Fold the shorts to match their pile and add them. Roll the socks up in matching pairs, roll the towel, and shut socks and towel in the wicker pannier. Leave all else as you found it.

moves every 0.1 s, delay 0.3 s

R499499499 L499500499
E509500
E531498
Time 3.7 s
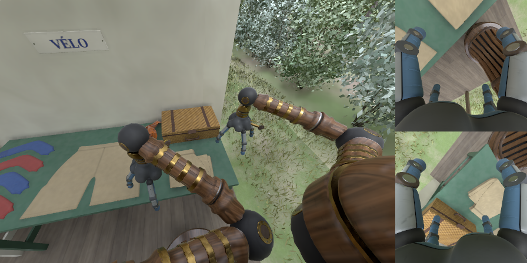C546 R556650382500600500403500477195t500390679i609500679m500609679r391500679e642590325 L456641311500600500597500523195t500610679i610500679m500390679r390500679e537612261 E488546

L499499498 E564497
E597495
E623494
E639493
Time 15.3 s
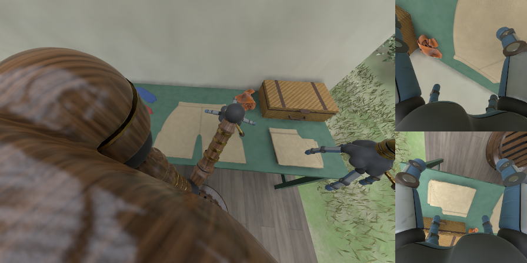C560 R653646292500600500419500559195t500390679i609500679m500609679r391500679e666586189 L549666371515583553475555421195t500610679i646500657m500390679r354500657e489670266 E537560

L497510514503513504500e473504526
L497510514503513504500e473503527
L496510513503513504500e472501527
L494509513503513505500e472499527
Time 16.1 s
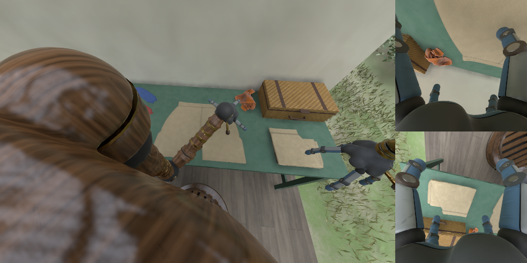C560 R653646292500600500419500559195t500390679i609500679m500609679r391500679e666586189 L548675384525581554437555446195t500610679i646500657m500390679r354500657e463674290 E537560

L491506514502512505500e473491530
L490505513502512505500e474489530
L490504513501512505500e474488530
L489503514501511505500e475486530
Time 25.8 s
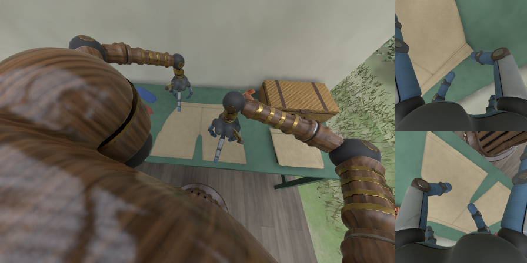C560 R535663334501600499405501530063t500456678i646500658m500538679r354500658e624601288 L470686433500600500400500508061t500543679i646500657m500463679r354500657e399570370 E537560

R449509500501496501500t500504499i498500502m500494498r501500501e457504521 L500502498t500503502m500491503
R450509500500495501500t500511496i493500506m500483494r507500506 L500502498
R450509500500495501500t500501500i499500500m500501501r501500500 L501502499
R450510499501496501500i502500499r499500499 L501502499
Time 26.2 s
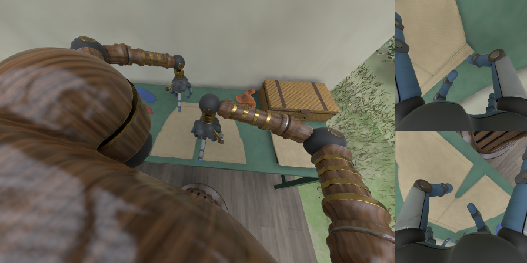C560 R510667335501600500403501522058t500460679i647500657m500537678r353500657e607603299 L470688433500600500400500508039t500532676i642500661m500474675r358500661e400570370 E537560

R451511499501496501500 L501502498
R452511499501495501500e455500511 L500503498
R452512500501495501500m500502500e455497510 L500503498
R453513500501496500500 L501503498
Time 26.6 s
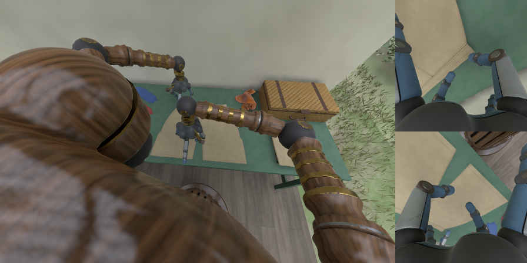C560 R488672335501600499401501516050t500464678i644500659m500533678r356500659e587604306 L471690433500600500400500508055t500537679i646500658m500463679r354500658e400572370 E537560

R454515498501497501500 L501503498
R454517497 L501504498
R455520496 L501504498
R456522494 L501504497
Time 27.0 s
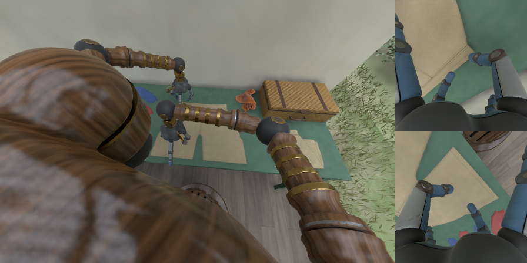C560 R467677335501600499400501509056t500462679i646500657m500537679r354500657e567604310 L471692432500600500400500508055t500538679i646500658m500463679r355500658e401573371 E537560

R457525492e454505493 L501505497
R460524492 L501505498
R476514495
R493504498
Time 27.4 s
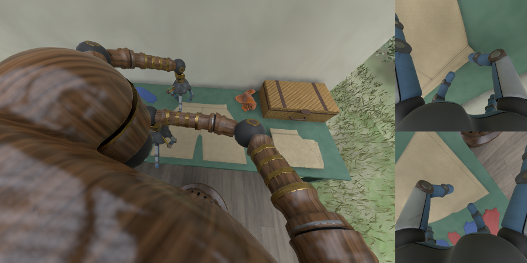C560 R447686333501600499400501508056t500462679i646500657m500538679r354500657e547607308 L471694432500600500400500508055t500538679i646500658m500463679r355500658e402574371 E537560

hold
hold
hold
hold
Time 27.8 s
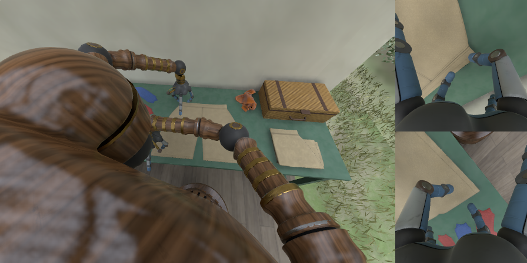C560 R436693331500600500400501508056t500462679i646500657m500538679r354500657e536608305 L472696432500600500400500508055t500538679i646500658m500463679r355500658e403576371 E537560

R499499498
R500499497 L499499498
hold
hold
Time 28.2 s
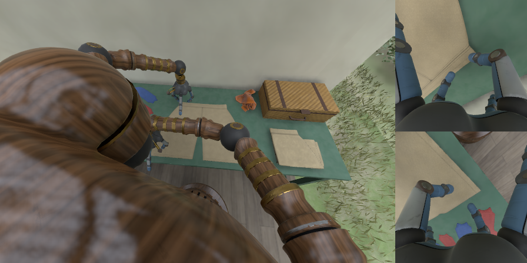C560 R436693331500600500400500508056t500462679i646500657m500538679r354500657e536609306 L472696432500600500400500508055t500538679i646500658m500463679r355500658e402576371 E537560

hold
R500508499 L501504499
R499517499 L501510499
R499522499500500499500 L501514498e507509503
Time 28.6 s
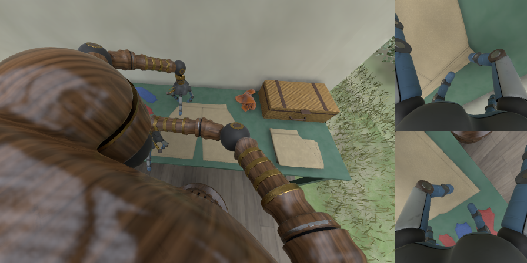C560 R436693331500600500400500508056t500462679i646500657m500538679r354500657e537609306 L471696432500600500400500508055t500538679i646500658m500463679r355500658e402576371 E537560

R500519500 L502512498e507508503
R501511500 L502506499
hold
L500499499
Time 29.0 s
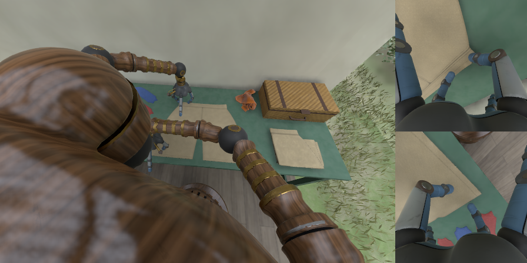C560 R436699331500600500400500508056t500462679i646500657m500538679r354500657e535611304 L472700432500600500400500508055t500538679i646500658m500463679r355500658e403578371 E537560

R500499498
hold
R500501498 L500500498
R500502499 L500501498
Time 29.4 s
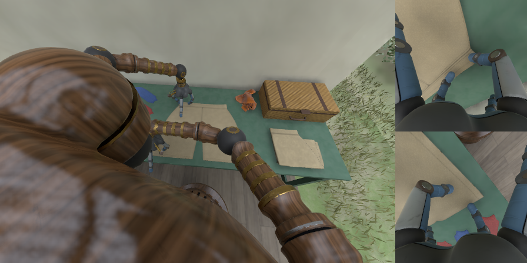C560 R436702331501600500400501508056t500462679i646500657m500538679r354500657e534612303 L472702432500600500400500508055t500538679i646500658m500463679r355500658e404579372 E537560

R500503499 L500502498
R501503499 L500501499
R501503498 L501501499
R500502498 L501501499
